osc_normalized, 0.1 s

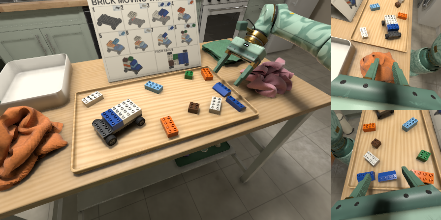R 593 -399 72, -12 63 -77, 98 19 0, 86. L 567 232 150, 0 -62 -79, -100 1 -1, 37. Base. Head -21 45. Camera 224 -29 380, 66 -25 -71, -35 -94 0

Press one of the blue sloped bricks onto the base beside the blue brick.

[-0.001, -0.004, 0.002, 0.000, 0.000, 0.000, -0.56, 0.000, 0.000, 0.000, 0.000, 0.000, 0.000, 0.32, 0.000, 0.000, 0.000, 0.000, 0.000]
